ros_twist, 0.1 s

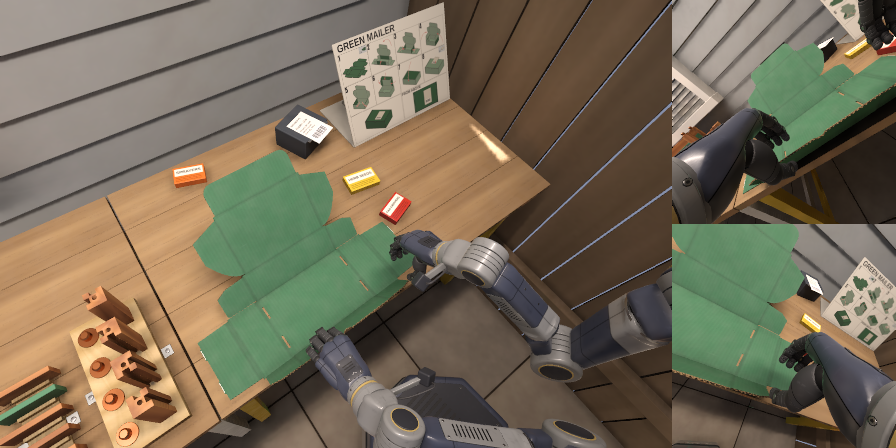R 453 -63 111, 2 8 -100, 98 -22 0, 42, tips 15 18 124, 21 76 126, 4 75 125, -12 75 122, -28 78 109. L 422 180 97, 36 -5 -93, -92 13 -37, 34, tips 15 -23 125, 21 -71 125, 4 -72 125, -12 -72 122, -27 -74 109. Base. Camera 330 335 896, 33 -39 -86, -67 -74 7

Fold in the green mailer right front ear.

right_twist: {linear: {x: 0.000, y: 0.000, z: 0.000}, angular: {x: 0.00, y: 0.00, z: 0.00}}
right_gripper: {position: 0.042}
right_thumb: {thumb_x: 0.000, thumb_y: 0.000, thumb_z: 0.000}
right_index: {index_x: 0.000, index_y: 0.000, index_z: 0.000}
right_middle: {middle_x: 0.000, middle_y: 0.000, middle_z: 0.000}
right_ring: {ring_x: 0.000, ring_y: 0.000, ring_z: 0.000}
right_little: {little_x: 0.000, little_y: 0.000, little_z: 0.000}
left_twist: {linear: {x: 0.065, y: -0.009, z: -0.119}, angular: {x: 0.00, y: 0.00, z: 0.00}}
left_gripper: {position: 0.024}
left_thumb: {thumb_x: 0.001, thumb_y: 0.092, thumb_z: 0.018}
left_index: {index_x: 0.000, index_y: -0.039, index_z: 0.010}
left_middle: {middle_x: 0.000, middle_y: -0.019, middle_z: 0.010}
left_ring: {ring_x: 0.000, ring_y: 0.000, ring_z: 0.000}
left_little: {little_x: 0.000, little_y: 0.000, little_z: 0.000}
cmd_vel: {linear: {x: 0.000, y: 0.000}, angular: {z: 0.00}}
